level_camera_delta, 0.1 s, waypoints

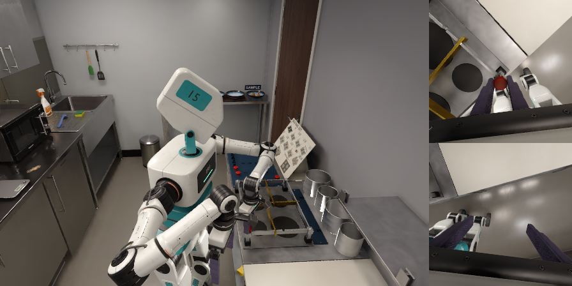R 22 736 565, 0 100 0, -35 0 -94, 128. L 154 937 895, 0 100 0, -56 0 -83, 31. Base. Camera 1046, 0 47 88, 100 1 0

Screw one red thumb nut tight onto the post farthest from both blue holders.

R499500499 L500500500500530501470 B500500500
